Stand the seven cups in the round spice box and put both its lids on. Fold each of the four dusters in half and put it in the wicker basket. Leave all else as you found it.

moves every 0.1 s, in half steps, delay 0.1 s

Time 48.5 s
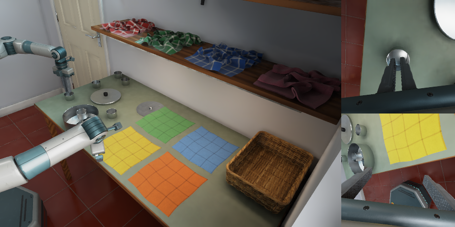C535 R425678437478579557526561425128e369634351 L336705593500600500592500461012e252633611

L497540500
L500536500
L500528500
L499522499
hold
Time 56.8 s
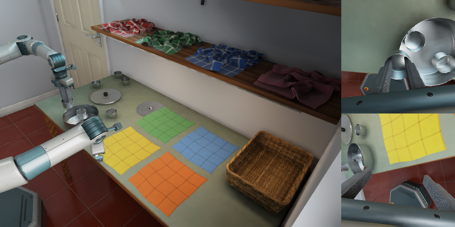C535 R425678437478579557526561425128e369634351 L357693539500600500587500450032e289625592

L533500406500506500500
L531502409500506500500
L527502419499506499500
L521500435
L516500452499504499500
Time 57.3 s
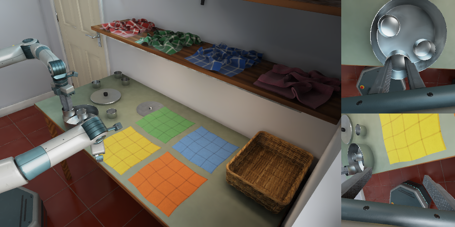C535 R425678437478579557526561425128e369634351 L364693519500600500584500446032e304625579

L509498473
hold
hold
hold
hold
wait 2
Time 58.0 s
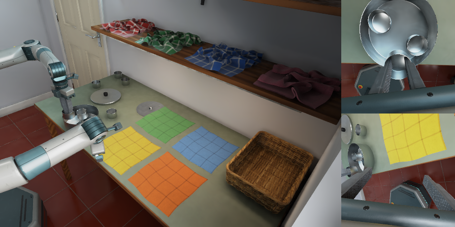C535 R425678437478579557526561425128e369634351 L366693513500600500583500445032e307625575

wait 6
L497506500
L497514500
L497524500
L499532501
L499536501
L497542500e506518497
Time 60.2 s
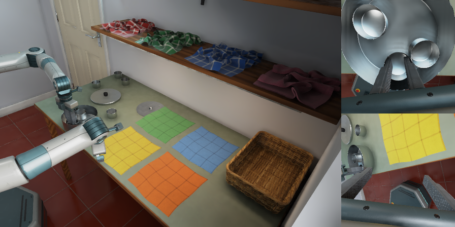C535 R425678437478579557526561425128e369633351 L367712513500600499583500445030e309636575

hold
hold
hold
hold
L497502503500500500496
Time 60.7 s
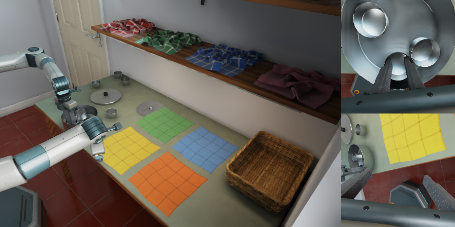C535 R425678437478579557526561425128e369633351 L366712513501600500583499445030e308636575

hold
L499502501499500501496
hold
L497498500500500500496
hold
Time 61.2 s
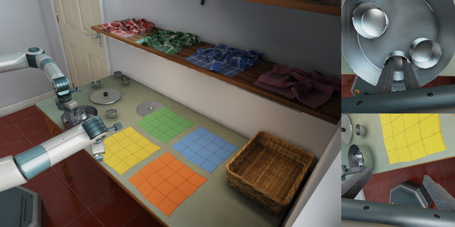C535 R425678437478579557526561425128e369633351 L367713513500600499583499445016e308636575

L497496500500500500496
hold
hold
hold
L499482501
L499464501
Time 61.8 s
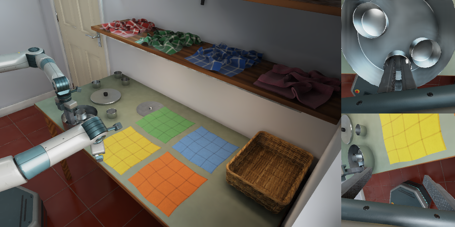C535 R425678437478579557526561425128e369633351 L366713513500600499583500445013e308636575

L499440501
L499428501
L506422508
L518426516
L533442527500504500500
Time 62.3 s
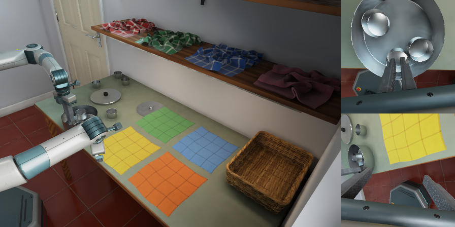C535 R425678437478579557526561425128e369633351 L367702513500600499583499445013e308630576

L544456535500508500500
L546474539500518500500e509486487
L544484537501526499500
L540490533501532499500
L535494529501532499500
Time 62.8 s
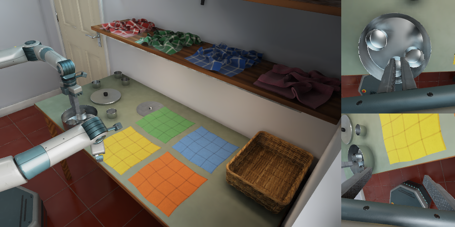C535 R425678437478579557526561425128e369633351 L376693520500600499578500438013e309625574

L530496524500530500500
L525498520500528500500
L518498516500522500500
L512498511501516499500
L505498507
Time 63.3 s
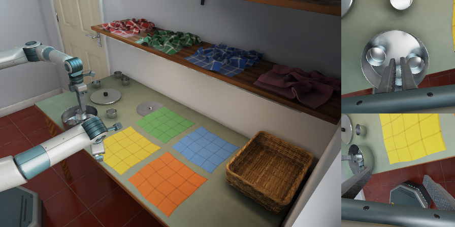C535 R425678437478579557526561425128e369633351 L382692525500600499564500423013e311626572

hold
hold
hold
hold
R496498499 L496498499 B501500500
R494498497 L494498497 B502500500
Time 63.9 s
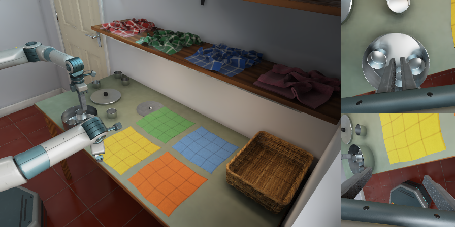C535 R425678437478579557526561425128e369633351 L384692526500600500560500420013e311626571

R491498495 L493498496 B503500501
R490498493 L491498495500502500500 B504501501
R487496491 L490498493 B504501501
R485496489 L490498491 B505501501
R484496488 L487498488 B506501502
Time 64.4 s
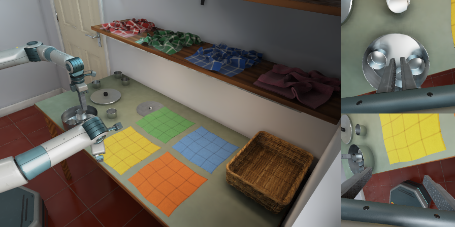C535 R425678437478579557526561425128e370633350 L384692526500600500560500420013e312626573

R482498487 L485498487 B508501502
R481498485 L484498485 B508501502
R479498481500502500500 L482498484 B509501503
R475496480 L479498481499502499500 B510501503
R473496479500502500500 L479496481 B510501503
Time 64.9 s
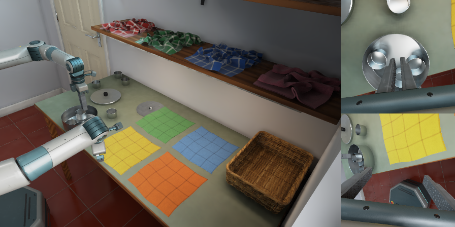C535 R426678437478579557527561425128e372633348 L384692526500600500560500420013e314626575

R473498476 L478498480 B511501503
R470498476 L478498477499502501500 B512502503
R470498473500502500500 L476498476 B513502503
R467498473 L476500476500502500500e505498494 B513502503
R467498471 L472498475500502500500e504496496 B514502504
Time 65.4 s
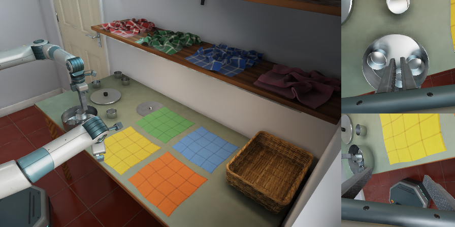C535 R426678437478579557527561425128e374634346 L384692526500600499560499420013e318626580

R466498469500502500500 L470498473e504496496 B514502504
R464498468 L470498470500502500500e504500496 B515502504
R463498466500502500500 L470500470500502500500e504502496 B515502504
R463498466 L470498468500504500500e505502494 B516502504
R460498467499502501500 L469498469e504502496 B516502504
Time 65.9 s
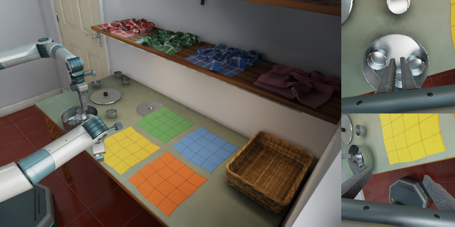C535 R426678437478579557527561425128e376633343 L384692526500600500560500420013e322625585

R460496467 L469498469e503500497 B517502505
R459498465500502500500 L467498468499502501500e503500497 B517502505
R460498464500502500500 L467498468e505496491 B517502504
R458498462e464504462 L466498466500504500500 B517502504
R458496462500502500500 L464498465 B517502505
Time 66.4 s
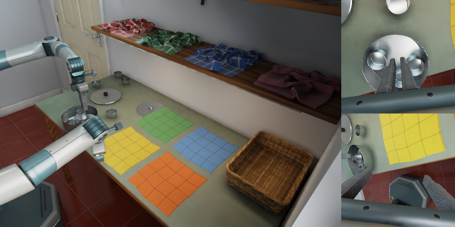C535 R426678437478579557527561425128e378634341 L385692526500600500560500420013e328624590

R458496462500502500500 L466498466 B517502505
R458498462500502500500 L466500466499502501500 B518502505
R458498462500502500500 L466500466499502501500 B518503505
R458498462 L467498465 B518503505
R457498464499502501500 L466498466500502500500 B517502504
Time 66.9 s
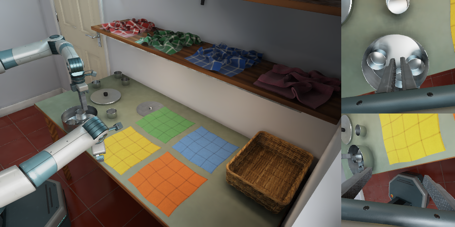C535 R426678437479579557527561425128e380634340 L384692526500600500560500420013e335623595

R457496464 L466496466500504500500 B517502504
R458496462501502501500 L466498466 B517502504
R460496464500502500500 L467498468 B517502505
R461498465500504500500 L469500469499502499500 B517502505
R461498465 L469498469 B516502504
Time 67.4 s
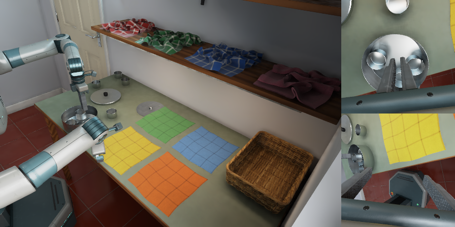C535 R426678437478579557526561425128e380634339 L384692526500600500560500420013e342623599

R463498466 L469498469500502500500 B516502504
R463498466 L469498469 B515502504
R464498468500502500500 L470498470500502500500 B515502504
R465498471 L472498472 B514502504
R465496471500502500500 L473498473500504500500 B514502504
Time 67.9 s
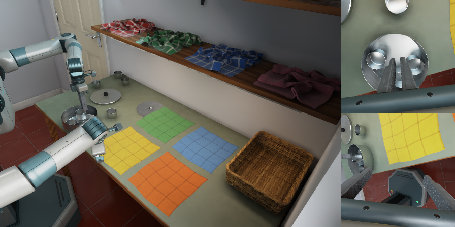C535 R426678436479579557526561425128e379634339 L384692525501600500560500420013e349623603

R466498472 L473498476 B513502503
R469498472500502500500 L475498477 B513502503
R472498475 L475498477 B512501503
R472496477e472504483 L478500477 B511501503
R473496479e475508486 L479500478499502501500 B510501503
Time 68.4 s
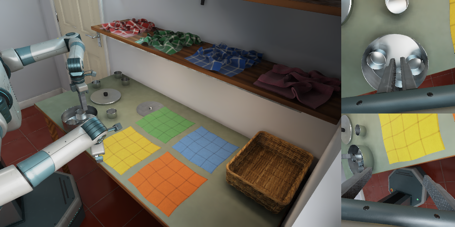C535 R425678436479579557526561425128e378633340 L384692525500600500560500420013e356622605

R473498479500502500500 L479498481 B510502503
R476498481 L479498484 B509501503
R479498484 L484498485 B508501502
R482498484 L484498485 B507501502
R484498485 L486498485500502500500 B506501501
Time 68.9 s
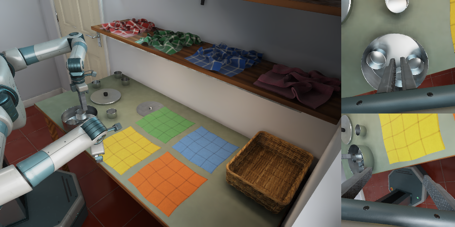C535 R425678436479579557526561425128e377635341 L384692525500600500560500420013e360622607

R484498488 L487498491 B506501501
R485498489 L488498492 B505500501
R488498492 L490498493 B504500501
R491498495500502500500 B502500501
L494498495 B502501501
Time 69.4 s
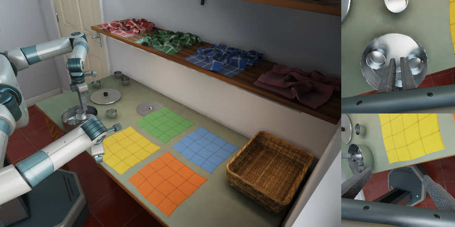C535 R425678436478579557526561425128e376635341 L384692525500600500559500419013e363622607

R494496497
hold
R497498500
hold
hold
hold
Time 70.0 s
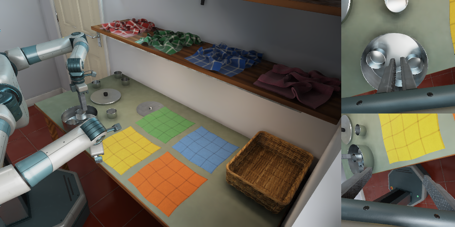C535 R425678436479579557526561425128e376635341 L384692525500600500559500420013e363622607

L510498509
L525500517
L547500529
L560502535
L569504540
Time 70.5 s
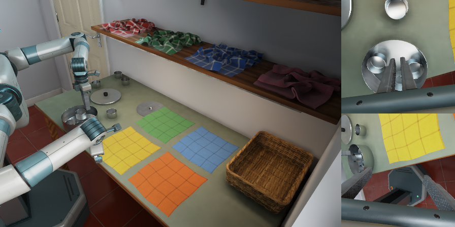C535 R425678436479579557526561425128e376635341 L389692528499600500559500420013e363622608

L570506542
L567508542
L566510541
L564514539501508499500
L563518538501516499500
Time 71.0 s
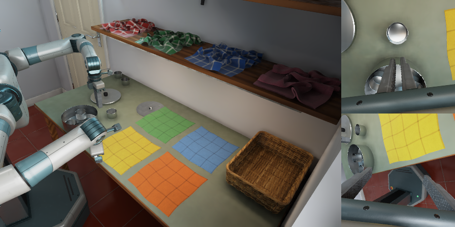C535 R425678436479579557526561425128e376635341 L403694536499600499559500420013e362625610

L557520535500522497500
L548522530500522497500
L537520525500518497500
L525516517501514499500
L513508509
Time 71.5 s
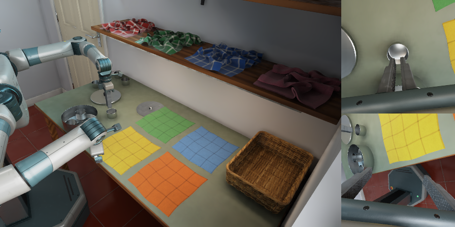C535 R425678436479579557526561425128e376635341 L416699543499600499547500412013e362629610

hold
hold
L499498501
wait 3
L497506500
L499514501
L499528501e503512497
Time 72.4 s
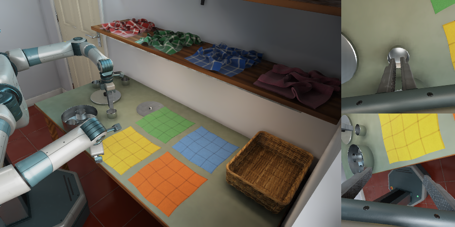C535 R425678436479579557526561425128e376635341 L417700544500600500545500411013e363630609

L500536500
L499544499
L499544499
L499542501
L499536501
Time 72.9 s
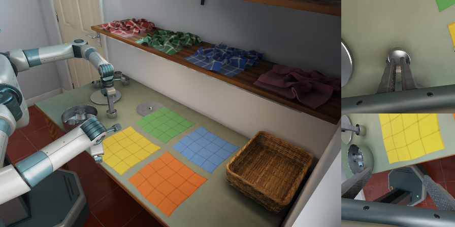C535 R425678436479579557526561425128e376635341 L417708544500600500545500411013e363634609

L496528502
L497520500
hold
hold
hold
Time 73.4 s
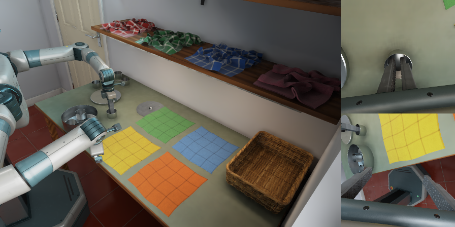C535 R425678436479579557526561425128e376635341 L417714544500600500545500411013e363638609

L499498501499500499527
hold
hold
L497498500
hold
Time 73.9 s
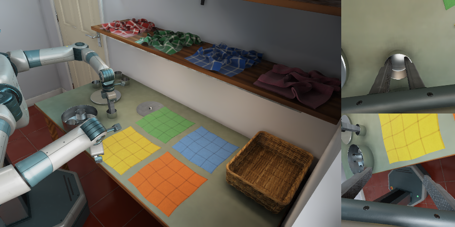C535 R425678436479579557526561425128e376635341 L418714544500600500545499411032e363638609

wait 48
L497482500
L496462499
L493436499
L489420498
L477414493e500444497
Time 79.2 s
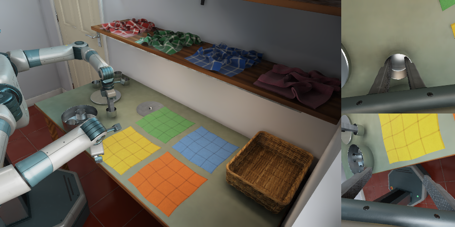C535 R425678436479579557526561425128e376635341 L417709544500600499545499411032e363636609

L464418483
L446434476
L433450469
L425472467
L422486464
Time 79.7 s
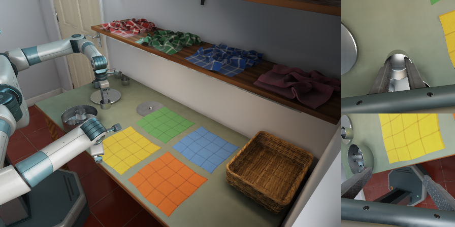C535 R425678436479579557526561425128e376635341 L409694540501600500545499411032e361625611

L420496463
L419500462
L414500460
L413502459
L416502462
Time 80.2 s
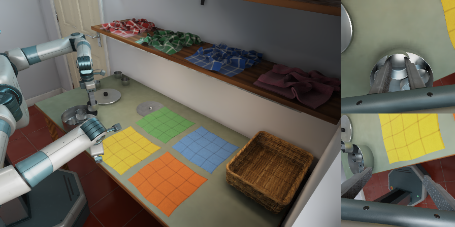C535 R425678436479579557526561425128e376635341 L395692533501600500545499411032e361624611

L423504466
L438502471
L452502478
L471500487
hold
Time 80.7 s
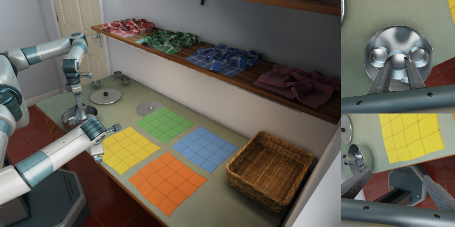C535 R425678436479579557526561425128e376635341 L378693525501600500545499411032e363623608

hold
hold
hold
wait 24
L499504501
L501512501
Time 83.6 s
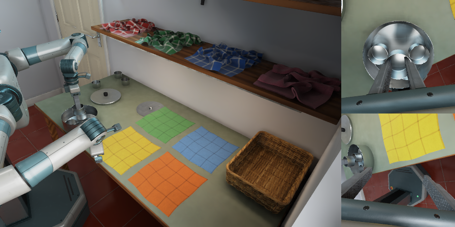C535 R425678436479579557526561425128e376635341 L376693524500600500545499411032e363623608

L504520501
L504526501
L504530501
L504534501
L501534501
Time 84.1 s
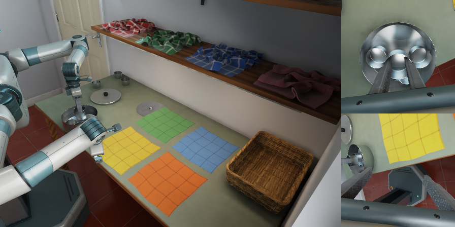C535 R425678436479579557526561425128e376635341 L378698524500600500545500411032e363627608

L500534500
L497534500
L497534500e503514497
L497532500e503516497
L494530500
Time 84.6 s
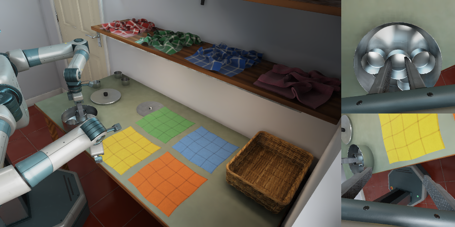C535 R425678436479579557526561425128e376635341 L378705524500600500545500411032e364632608

L493528499
L490526499
L493520499
L494514500
hold
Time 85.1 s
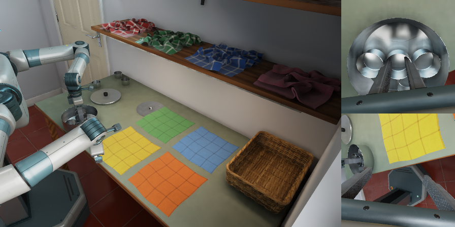C535 R425678436479579557526561425128e376634341 L377712524500600500545500411032e364636608

L497502500
hold
hold
L497498500500500500496
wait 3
L499498501500500500496
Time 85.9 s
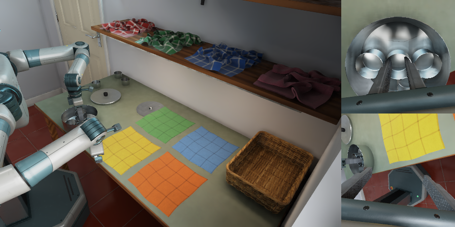C535 R425678436479579557526561425128e376634341 L377713524500600500545500411031e364636607

L499498501500500500496
hold
L497498500500500500496
hold
L497498500500500500496
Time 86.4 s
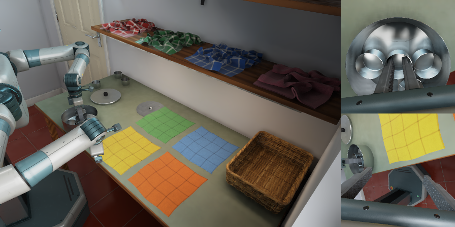C535 R425678436479579557526561425128e376634341 L377713524500600500545500411020e364636608

hold
L499498501501500499496
hold
hold
Re503514503 L497478500
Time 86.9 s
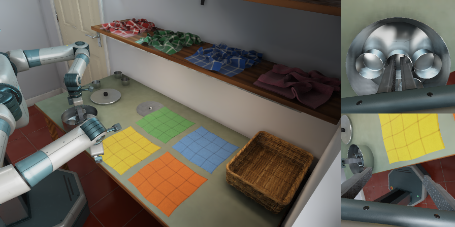C535 R425678436479579557526561425128e376634341 L377713524500600500545500411012e364636607

L497454500
L499430501
L502418510
L513424539
L526438569
